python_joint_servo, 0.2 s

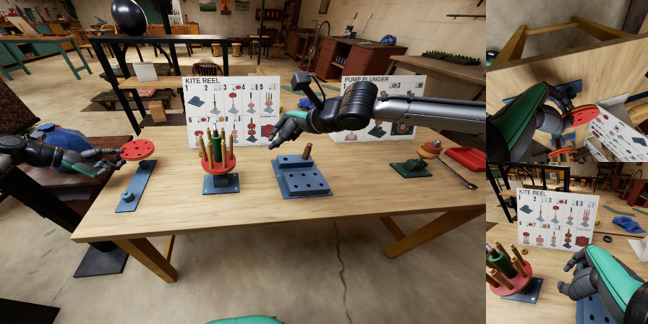R joints 126 64 -114 121 68 -44 89, 545 -129 976, 10 52 -85, 98 -17 0, 12, tips 16 28 125, 16 66 125, 6 43 74, -10 41 66, -21 40 60. L joints 53 54 -29 59 -72 76 -73, 634 370 881, 51 -86 -3, 4 -1 100, 5, tips 15 -37 124, 25 -57 125, 6 -58 125, -10 -43 56, -22 -42 51. Torso joints 196. Base. Head -5 32. Camera 170 -7 1248, 73 -7 -68, -9 -100 2
right.servo_j([2.206, 1.121, -1.996, 2.111, 1.190, -0.768, 1.562])
right.gripper.move(0.012)
right.move_thumb(0.016, 0.028, 0.125)
right.move_index(0.016, 0.066, 0.125)
right.move_middle(0.006, 0.043, 0.074)
right.move_ring(-0.010, 0.041, 0.066)
right.move_little(-0.021, 0.040, 0.060)
left.servo_j([0.932, 0.944, -0.506, 1.035, -1.262, 1.335, -1.283])
left.gripper.move(0.005)
left.move_thumb(0.015, -0.037, 0.124)
left.move_index(0.025, -0.057, 0.125)
left.move_middle(0.006, -0.058, 0.125)
left.move_ring(-0.010, -0.043, 0.056)
left.move_little(-0.022, -0.042, 0.051)
torso.move(0.196)
base.move(0.000, 0.000, 0.000)
head.move(-0.087, 0.560)

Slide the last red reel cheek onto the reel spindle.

right.gripper.move(0.011)
right.move_index(0.015, 0.065, 0.125)
right.move_little(-0.021, 0.040, 0.059)
left.servo_j([0.878, 1.020, -0.485, 1.261, -1.241, 1.282, -1.124])
left.gripper.move(0.000)
left.move_thumb(0.017, -0.053, 0.118)
left.move_index(0.022, -0.048, 0.122)
left.move_middle(0.006, -0.052, 0.122)
left.move_ring(-0.010, -0.042, 0.056)
head.move(-0.084, 0.558)
